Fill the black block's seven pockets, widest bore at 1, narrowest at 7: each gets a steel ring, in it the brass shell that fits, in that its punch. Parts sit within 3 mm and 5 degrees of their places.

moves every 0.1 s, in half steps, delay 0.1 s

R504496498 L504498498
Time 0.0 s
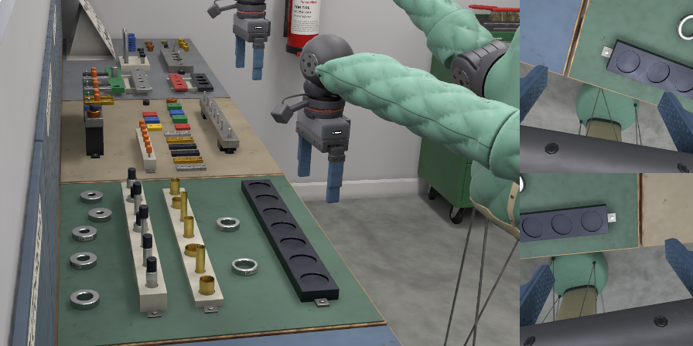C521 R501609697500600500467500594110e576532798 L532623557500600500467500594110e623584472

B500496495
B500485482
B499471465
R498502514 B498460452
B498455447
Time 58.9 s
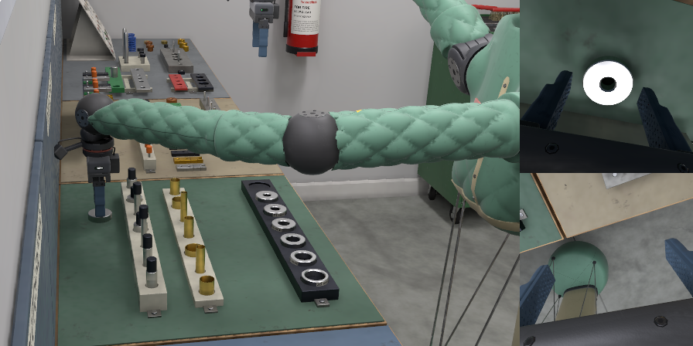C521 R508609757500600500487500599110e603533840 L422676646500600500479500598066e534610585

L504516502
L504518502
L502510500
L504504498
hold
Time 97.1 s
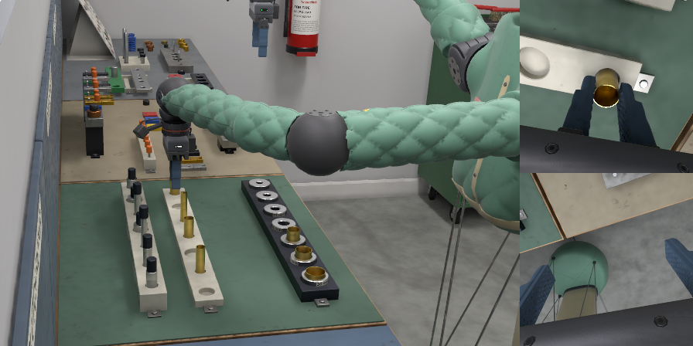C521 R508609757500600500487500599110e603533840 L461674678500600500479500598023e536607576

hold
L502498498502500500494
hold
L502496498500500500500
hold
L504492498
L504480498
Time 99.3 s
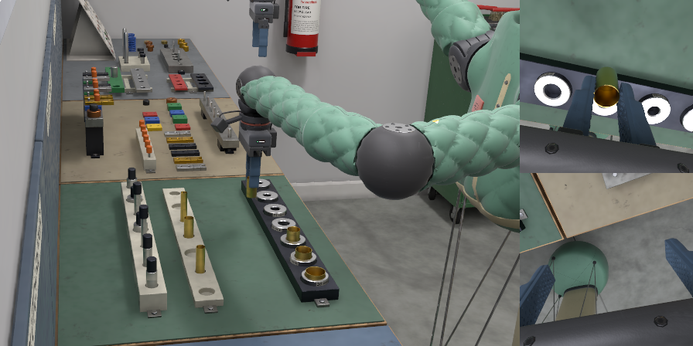C521 R508609757500600500487500599110e603533840 L510658641499600500479500598023e565598525

L570524448
L547536464
L527532481
L512520492
L504508498
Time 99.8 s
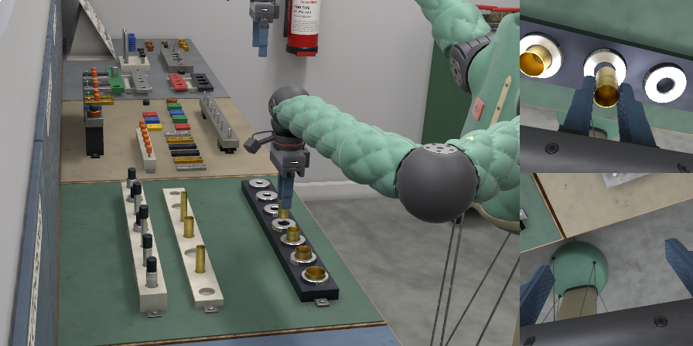C521 R508609757500600500487500599110e603533840 L523665632500600500479500598023e573602516

hold
hold
L502500498
L502504498
L502508498
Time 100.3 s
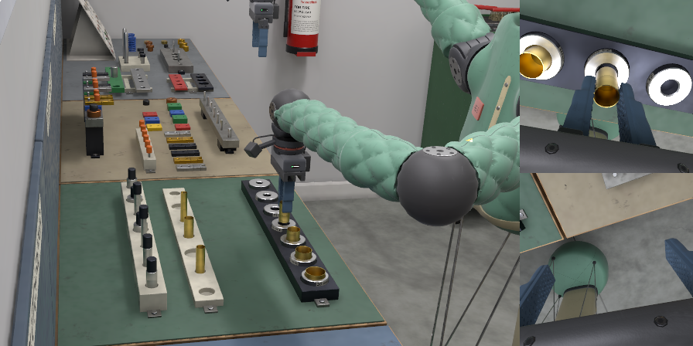C521 R508609757500600500487500599110e603533840 L523666631500600500479500598023e574603516

L502510498
L502512498
L502512498
L502510498
L502506500
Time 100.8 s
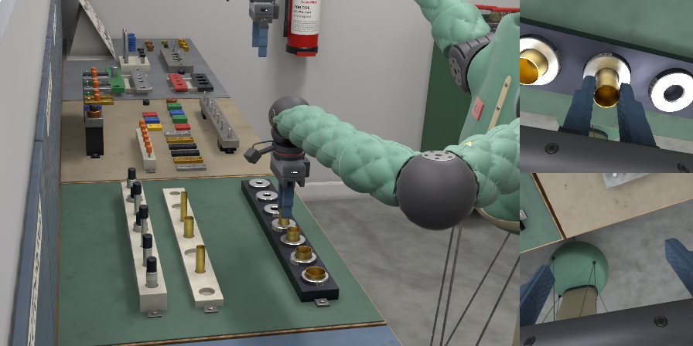C521 R508609758500600500487500599110e603533840 L523669631500600500479500598023e573605516

hold
L502500498
hold
hold
L504498498500500500511
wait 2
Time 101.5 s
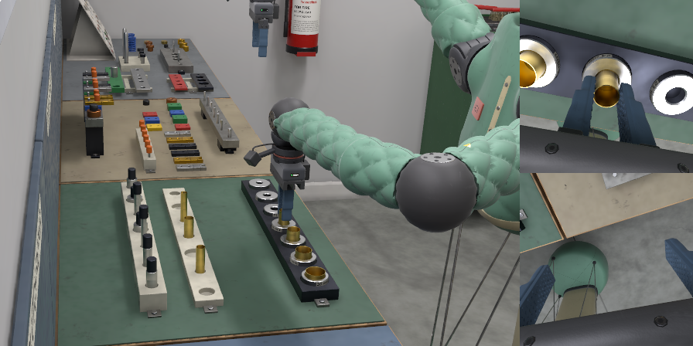C521 R508609758500600500487500599110e603533840 L523670631500600500479500598028e573605516

hold
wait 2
L502484500e494492504
Re484492489 L500468498e496482504
L492446496
L480436493
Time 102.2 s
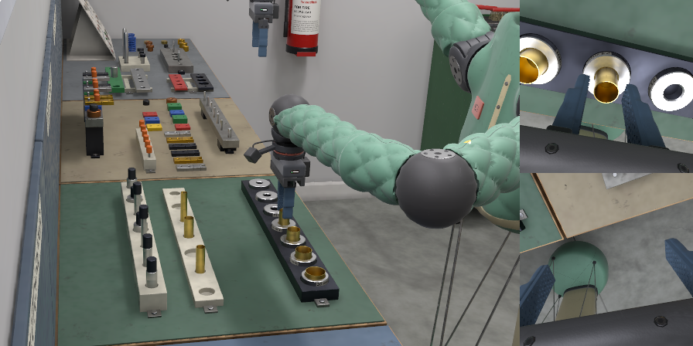C521 R508609758500600500487500599110e603533840 L523667631500600500479500598034e573602516

L452442488
L428464484
L409482479
L403492477e473498527
L401498475e473500527
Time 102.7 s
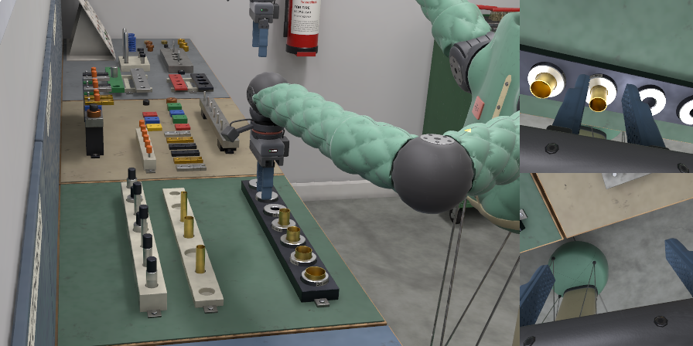C521 R508609758500600500487500599110e603533840 L506657628500600500479500598034e570598520

L399500477e467504535
L401504477e465510537
L403512477e463514541
L419526479e467518537
L436542484
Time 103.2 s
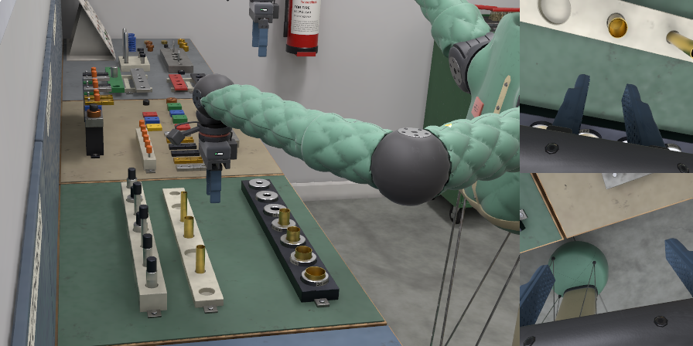C521 R508609758500600500487500599110e603533840 L480659622501600500479500598034e563600527

L464552491
L486556496
L498542498
L502522498
hold
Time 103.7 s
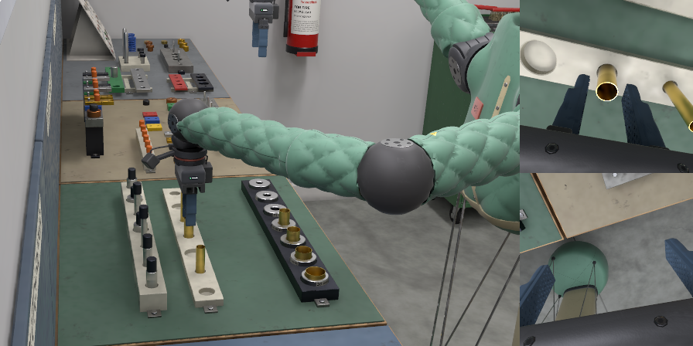C521 R508609757500600500487500599110e603533840 L473670621500600500479500598034e561605529

L502500500
L502498500
hold
L502498498500500500481
hold
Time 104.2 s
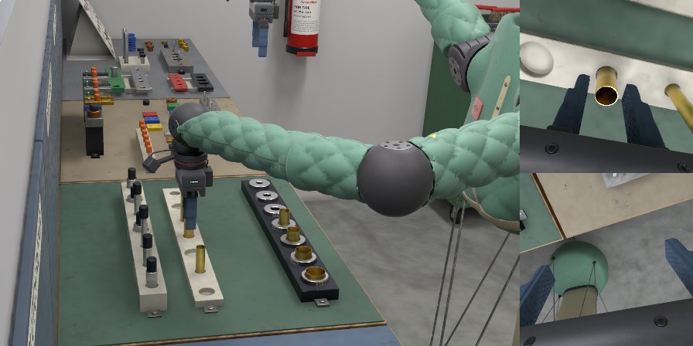C521 R508609758500600500487500599110e603533840 L473672621500600500479500598034e561605529

hold
hold
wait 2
L502496498502500500494
L502494498
L502492498
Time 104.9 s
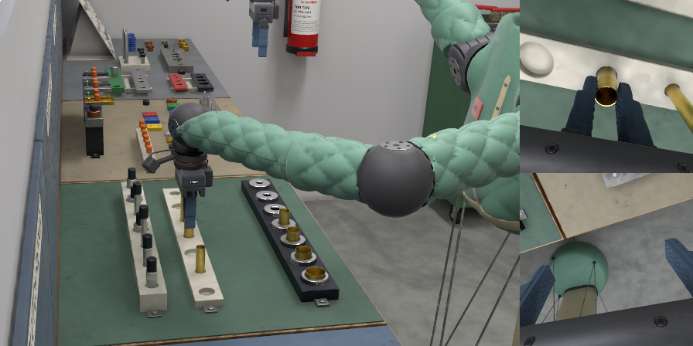C521 R508609758500600500487500599110e603533840 L473672621500600500479500598020e561605529

L504480500
L506468502
L518450509
L535440519
L561446534
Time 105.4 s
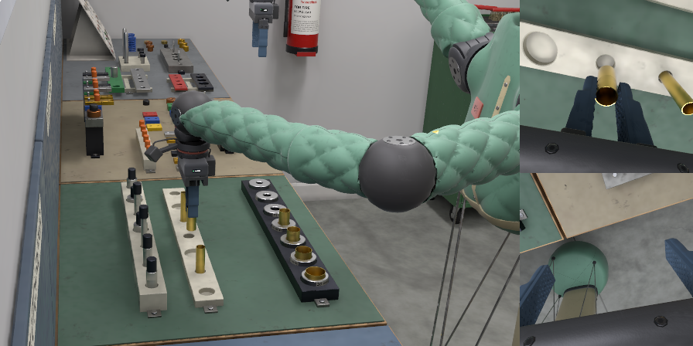C521 R508609758500600500487500599110e603533840 L476663623500600500479500598020e562602529

L582462549
L592478555e498486504
L594482557e496490506
L596486559e492498510
L594492559e487500516
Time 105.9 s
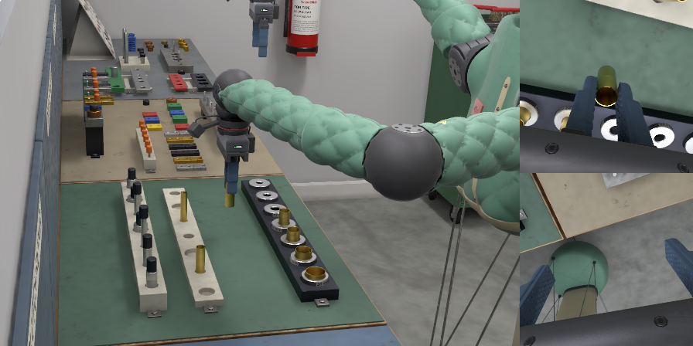C521 R508609758500600500487500599110e603533840 L496657636500600500479500598020e563598528

L594498559
L590506555
L573516544500500500500
L551532530
L528532513
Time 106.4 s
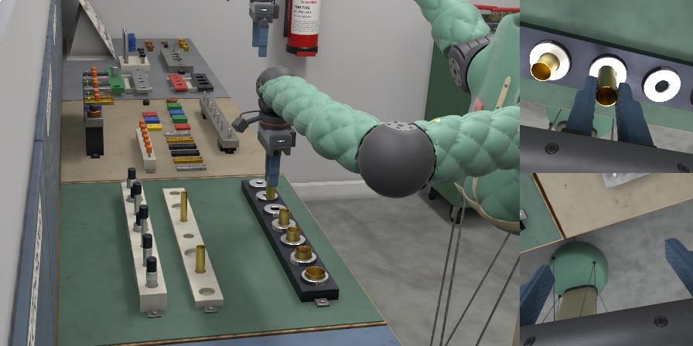C521 R508609758500600500487500599110e603533840 L518660650500600500479500598020e560599531

L510520502
L504508500
hold
hold
hold
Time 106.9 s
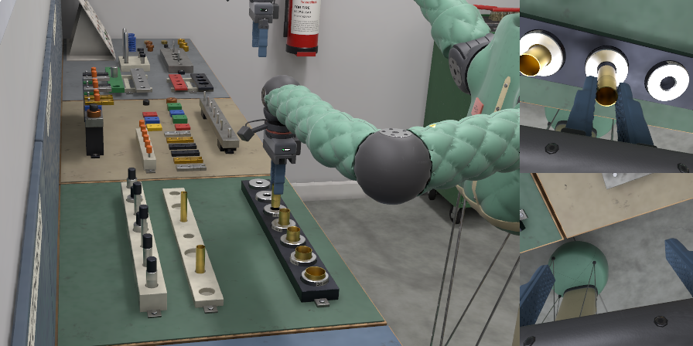C521 R508609757500600500487500599110e603533840 L519663651500600500479500598020e560601531

L502502498
L502506498
L502508498
L502508498
L502512498
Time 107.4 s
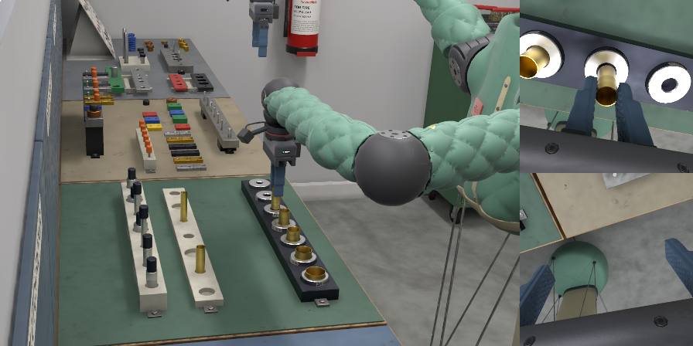C521 R508609757500600500487500599110e603533840 L519665651500600500479500598020e560602531

L502514498
L502512498
L502506498
hold
hold
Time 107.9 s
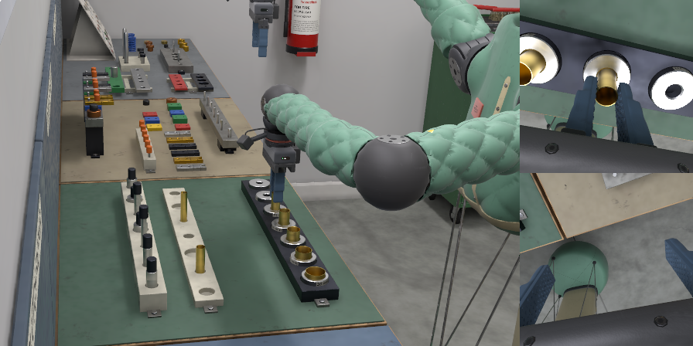C521 R508609758500600500487500599110e603533840 L519668651500600500479500598020e559604531

L502496498500500500511
hold
hold
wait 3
L502484498
L502466496
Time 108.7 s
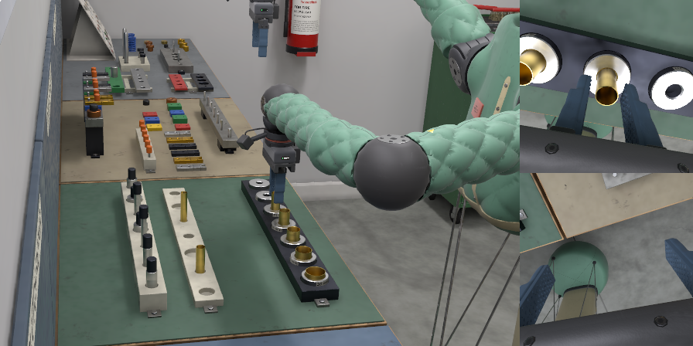C521 R508609758500600500487500599110e603533840 L519668651500600500479500598031e559603531

L496444488
L489436474e510470488
L476446449e523476473
L460460425e533486461
L451480408e539500455
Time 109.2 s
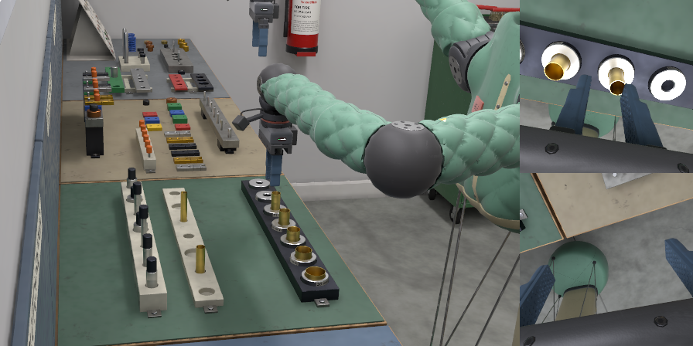C521 R508609758500600500487500599110e603532840 L516655643500600500479500598031e563597528

L449486404e537500461
L447492402
L449492404
L451496406
L451500406
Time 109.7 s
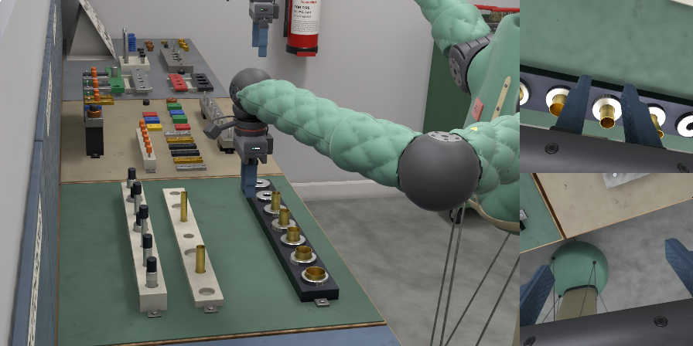C521 R508609758500600500487500599110e603533840 L502653619500600500479500598031e574597516

L449502404
L449506404e519504485
L449508402
L451512408
L457524417
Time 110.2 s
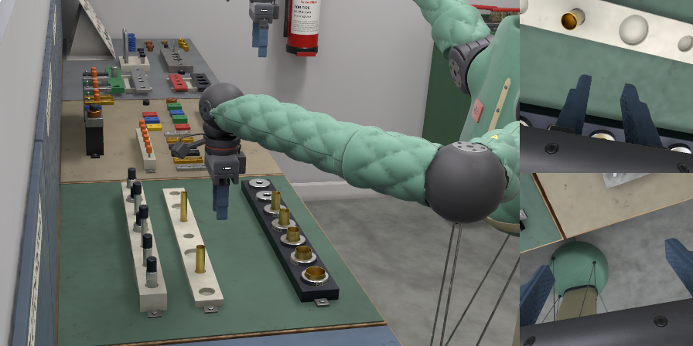C521 R508609757500600500487500599110e603534840 L487655592500600500479500598031e582599509

L464540431
L479554457
L491558480
L500542496
L502524500
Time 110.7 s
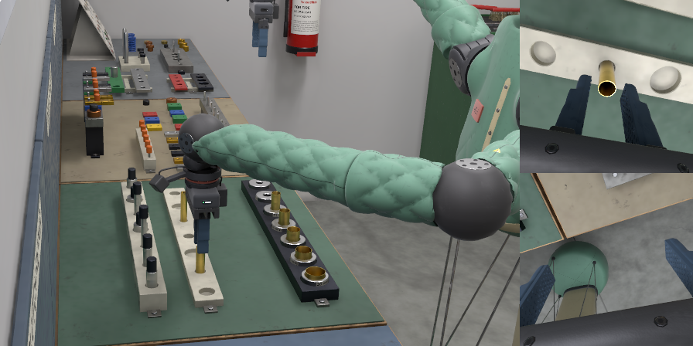C521 R508609757500600500487500599110e603534840 L481668582500600500479500598031e584605508

hold
hold
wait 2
L502498498500500500481
hold
hold
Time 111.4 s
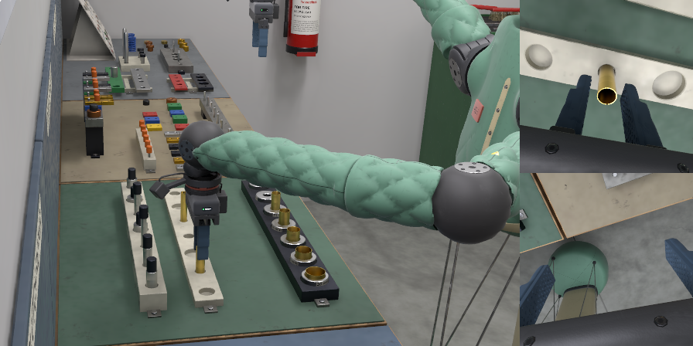C521 R508609757500600500487500599110e603534840 L481669582500600500479500598031e584605508

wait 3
L502498500500500500494
hold
hold
L502496500
L502492500
L502480500
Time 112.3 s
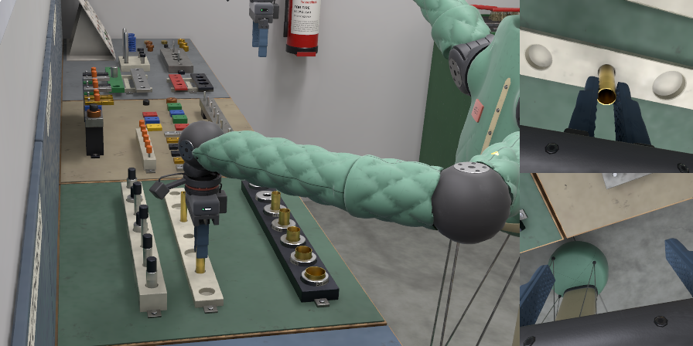C521 R508609757500600500487500599110e603534840 L481669583500600500479500598017e583605508

L506466504
L511448522
L521440545
L530448571
L537464593
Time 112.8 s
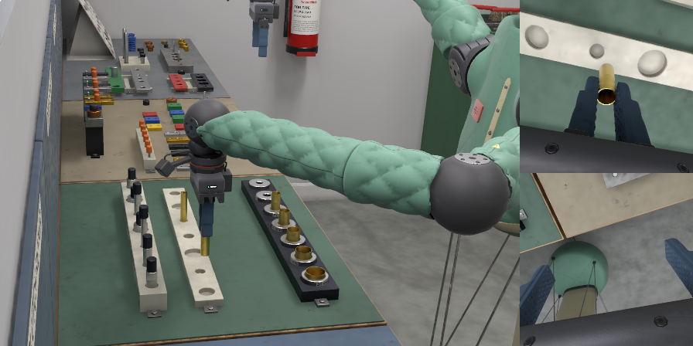C521 R508609757500600500487500599110e603534840 L485658591500600500479500598017e582601509

L541476601e461490533
L541482601e457490539
L543484603e457492539
L543488601e453498544
L543488603e450496548
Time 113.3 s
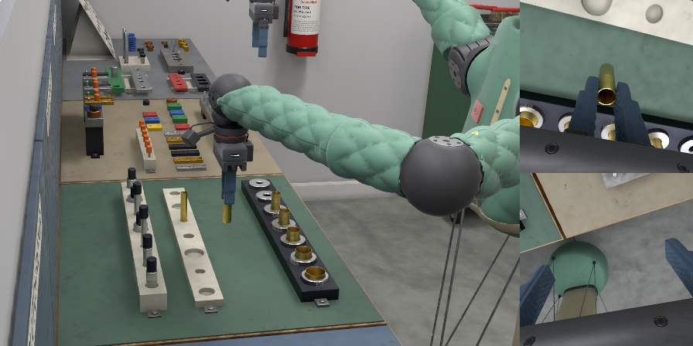C521 R508609758500600500487500599110e603534840 L495653618500600500479500598017e572598518

L545494605e448502552
L543492601e450498554
L543494603
L545496605
L545498605
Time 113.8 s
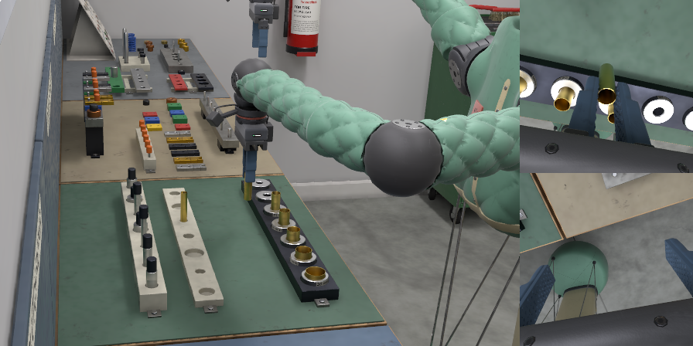C521 R508609758500600500487500599110e603534840 L506652646500600500479500598017e560596532

L543504601
L541512599
L533524579e458512565
L526536557
L515530529
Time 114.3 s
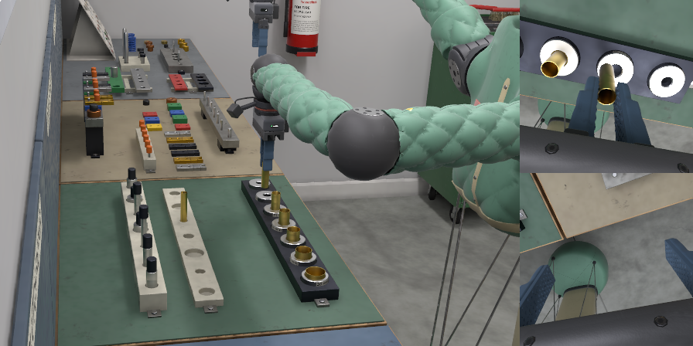C521 R508609758500600500487500599110e603533840 L514658668500600499479501598017e549598547

L510522510
hold
L502500498
hold
hold
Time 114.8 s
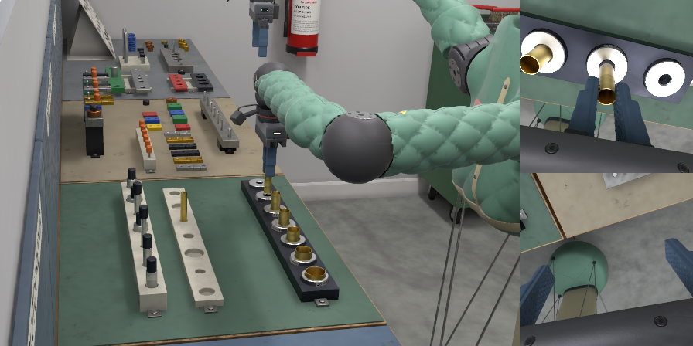C521 R508609757500600500487500599110e603533840 L515661670500600500479500598017e548600548

L502500500
L502506498
L502508498
L502508498
L502510498
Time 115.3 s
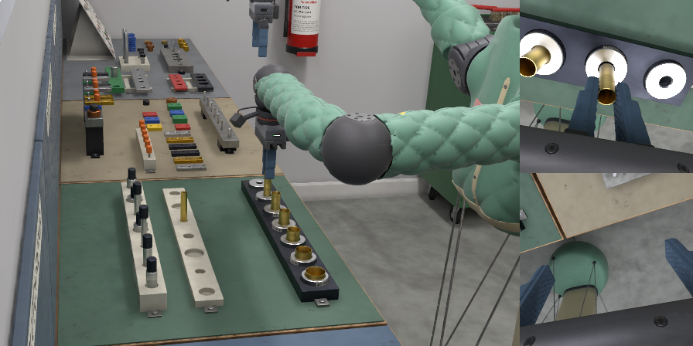C521 R508609758500600500487500599110e603533840 L515663670500600500479500598017e548601548

L502514498
L502512498
L502506500
L502502498
hold
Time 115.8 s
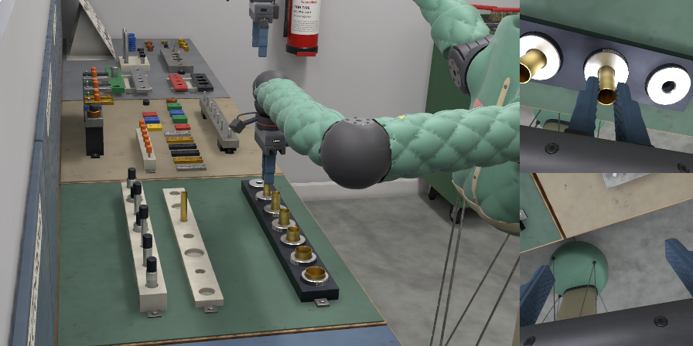C521 R508609758500600500487500599110e603533840 L515666670500600500479500598017e548602548

hold
hold
L502496498500500500511
hold
hold
hold
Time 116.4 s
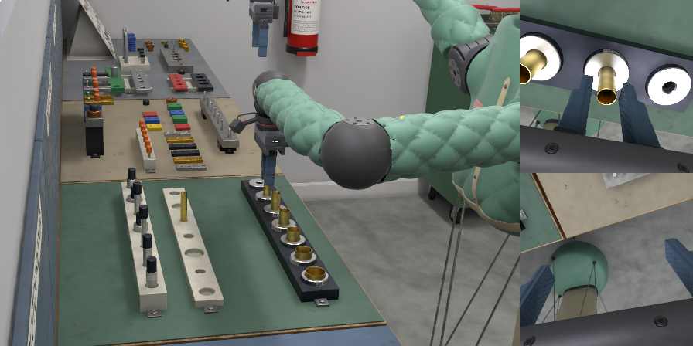C521 R508609758500600500487500599110e603533840 L515666670500600500479500598028e548602548

L504498500
hold
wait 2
L502482498
L500466496
L490446492
